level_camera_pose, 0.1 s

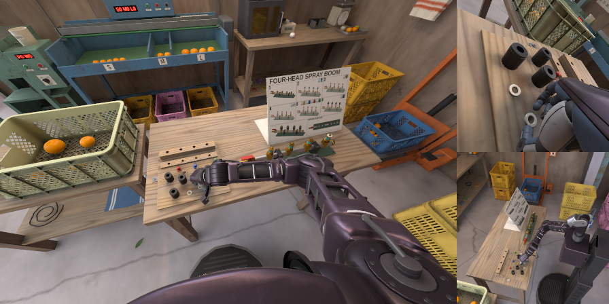R -112 568 264, 0 100 0, -85 0 53, 15, tips 14 20 91, 14 59 92, 6 37 63, -8 33 55, -17 33 50. Base. Head -9 52. Camera 567, 0 79 61, 100 0 0
R472642316500600500415500553015t500500500i500500500m500500500r500500500l500500500 B500500500 E500500

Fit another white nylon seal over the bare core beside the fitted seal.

R472643316500600500415500553008t500505500i500495500r500500499l500501500
